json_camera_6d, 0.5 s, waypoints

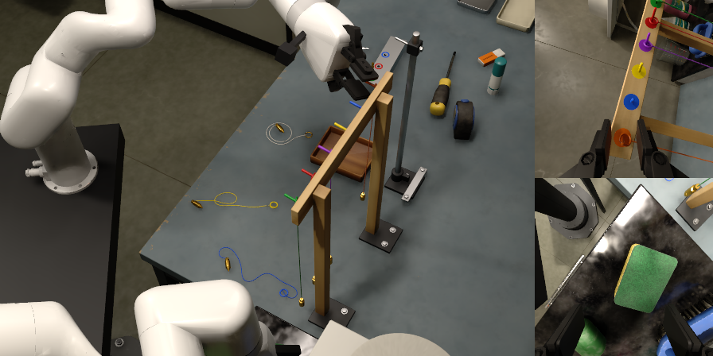R -29 306 1165, 10 54 84, 98 -18 0, 89. L 146 -158 1193, 45 72 -53, -22 67 71, 31. Camera 2092, -6 -58 -81
{"right": {"position": [-0.029, 0.306, 1.165], "rotation": [-0.147, -0.826, 0.545, 0.984, -0.177, -0.003], "gripper": 0.089}, "left": {"position": [0.146, -0.158, 1.193], "rotation": [-0.865, 0.202, -0.458, -0.220, 0.669, 0.710], "gripper": 0.031}}

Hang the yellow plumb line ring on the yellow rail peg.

{"right": {"position": [-0.029, 0.306, 1.165], "rotation": [-0.147, -0.825, 0.545, 0.984, -0.177, -0.002], "gripper": 0.089}, "left": {"position": [0.091, -0.187, 1.212], "rotation": [-0.865, 0.202, -0.458, -0.220, 0.669, 0.710], "gripper": 0.031}}
